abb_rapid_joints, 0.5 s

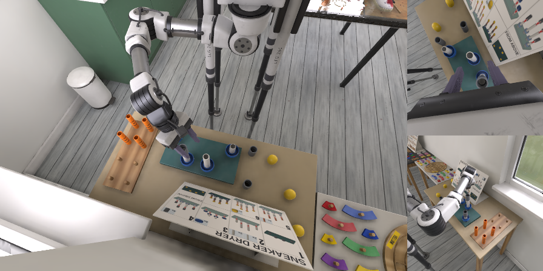R joints 92 94 -84 119 -63 72 -45, 634 -125 231, 17 46 -87, 94 -35 0, 56. Torso joints 670. Base. Camera 853 -4 815, -41 -13 -90, -19 98 -6
MoveAbsJ [92.1,93.8,-83.6,119.0,-63.2,72.4,-45.0], vmax, fine, tool0;
g_MoveTo 55.8;
Set_torso [669.5];
Set_base [0.0,0.0,0.0];

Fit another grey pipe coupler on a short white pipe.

MoveAbsJ [73.5,102.3,-91.7,123.4,-74.4,66.9,-22.5], vmax, fine, tool0;
Set_base [0.1,0.0,0.0];
